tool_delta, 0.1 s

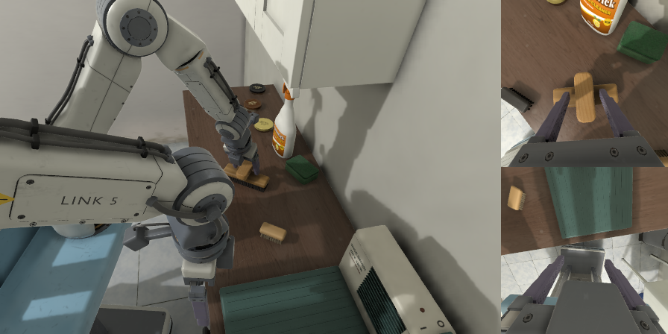R -47 480 219, 0 100 0, -4 0 -100, 80. L 15 623 659, 15 92 36, 92 0 -40, 58. Camera 683, 3 69 73, 100 -5 0

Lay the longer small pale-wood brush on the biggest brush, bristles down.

L500500499
